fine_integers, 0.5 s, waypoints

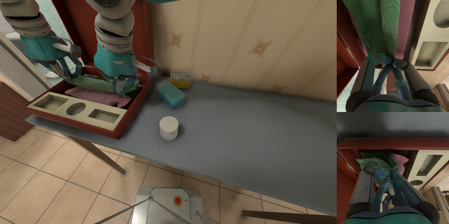R 406 152 871, 14 32 -94, -52 83 21, 0, tips 0 -15 119, 6 0 128, 0 -2 125, -14 0 119. L 454 327 871, 10 16 -98, -85 -49 -17, 3, tips 0 3 124, 14 0 119, 0 -13 118, -4 0 127. Base. Head 2 50. Camera 153 3 1070, 64 2 -77, 3 -100 0
40569,15240,87085,-7548,27862,4095,33,0,-1528,11868,640,0,12789,0,-156,12474,-1414,0,11869,45357,32696,87056,-25638,14648,-172,308,0,313,12382,1366,0,11859,0,-1336,11821,-441,0,12719,0,0,0,341,8738

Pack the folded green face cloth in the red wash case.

38756,15579,85685,-7781,28277,4609,2105,0,-2323,12263,2269,0,12500,0,2150,12376,-2331,0,12273,43538,33234,85456,-25806,14693,758,1703,0,1729,12383,1977,0,12259,0,-1942,12321,-1859,0,12326,-87,0,-1,341,8736
